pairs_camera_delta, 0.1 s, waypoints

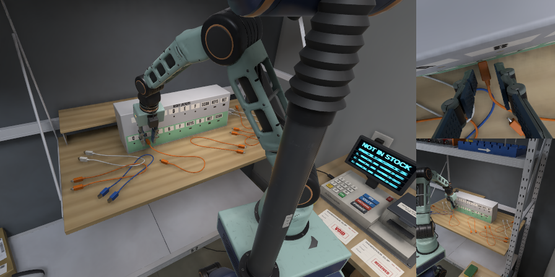R -241 4 911, -21 62 75, 85 -26 45, 30. Camera 583, 4 -83 -56

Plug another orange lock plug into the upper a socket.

position x=+15 y=-10 z=-29 rotation rx=-1.2 ry=-6.3 rz=-4.8
